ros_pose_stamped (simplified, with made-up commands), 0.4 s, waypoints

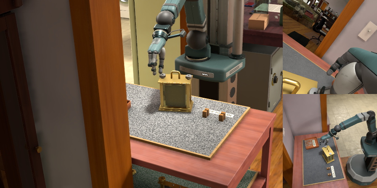R 657 183 183, 24 18 -95, 96 10 26, 19, tips 15 23 125, 15 70 126, 6 43 74. Base. Camera 2008 1218 897, -69 -58 -43, -62 78 -5
pose: {position: {x: 0.6567, y: 0.1830, z: 0.1833}, orientation: {x: 0.654, y: 0.741, z: 0.148, w: 0.028}}
gripper: {position: 0.0189}
thumb: {thumb_x: 0.0149, thumb_y: 0.0231, thumb_z: 0.1246}
index: {index_x: 0.0152, index_y: 0.0705, index_z: 0.1257}
middle: {middle_x: 0.0065, middle_y: 0.0434, middle_z: 0.0739}
base: {forward: 0.0000, left: 0.0000, turn_left: 0.000}

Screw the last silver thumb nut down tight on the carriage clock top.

pose: {position: {x: 0.6419, y: 0.1880, z: 0.1796}, orientation: {x: 0.466, y: 0.873, z: -0.011, w: 0.140}}
gripper: {position: 0.0181}
thumb: {thumb_x: 0.0151, thumb_y: 0.0232, thumb_z: 0.1245}
index: {index_x: 0.0151, index_y: 0.0701, index_z: 0.1257}
middle: {middle_x: 0.0064, middle_y: 0.0436, middle_z: 0.0734}
base: {forward: -0.0001, left: 0.0000, turn_left: 0.001}
